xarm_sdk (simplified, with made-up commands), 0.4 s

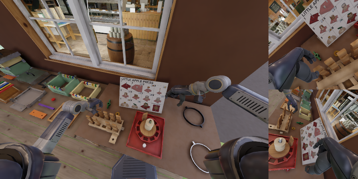R 415 -248 331, -7 6 -100, 70 71 0, 44, tips 15 6 125, 15 88 126, 6 43 74, -10 40 66, -22 39 60. L 460 268 167, 0 -1 -100, -94 34 0, 33, tips 15 -23 125, 24 -71 126, 6 -71 125, -10 -40 66, -21 -39 60. Base. Camera 110 -2 800, 65 -2 -76, -2 -100 0
right.set_servo_cartesian([414.9, -247.8, 331.5, -179.9, -5.2, 135.3])
right.set_gripper_position(391)
right.move_thumb(15.3, 6.3, 124.6)
right.move_index(15.0, 87.5, 125.7)
right.move_middle(6.5, 43.4, 73.9)
right.move_ring(-9.8, 40.3, 65.9)
right.move_little(-21.7, 38.8, 59.7)
left.set_servo_cartesian([459.9, 268.4, 166.7, -179.7, -0.3, -109.9])
left.set_gripper_position(294)
left.move_thumb(14.7, -22.9, 124.6)
left.move_index(23.8, -71.1, 125.8)
left.move_middle(6.0, -71.1, 125.4)
left.move_ring(-9.8, -40.3, 65.7)
left.move_little(-21.0, -39.3, 59.5)
base.move(0.0, 0.0, 0.0)

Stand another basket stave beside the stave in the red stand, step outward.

right.set_servo_cartesian([414.9, -247.9, 331.4, -180.0, -5.3, 135.3])
right.move_thumb(15.1, 5.6, 124.5)
right.move_index(14.6, 87.8, 125.6)
right.move_middle(6.5, 43.4, 74.0)
right.move_ring(-9.8, 40.2, 65.9)
right.move_little(-21.5, 38.9, 59.8)
left.set_servo_cartesian([460.6, 271.0, 165.8, -179.9, 0.2, -108.9])
left.set_gripper_position(295)
left.move_thumb(14.8, -22.5, 124.6)
left.move_index(23.8, -71.2, 125.8)
left.move_middle(6.0, -71.4, 125.4)
left.move_ring(-9.8, -40.0, 64.9)
left.move_little(-20.7, -39.3, 59.6)
base.move(-0.1, 0.0, 0.0)
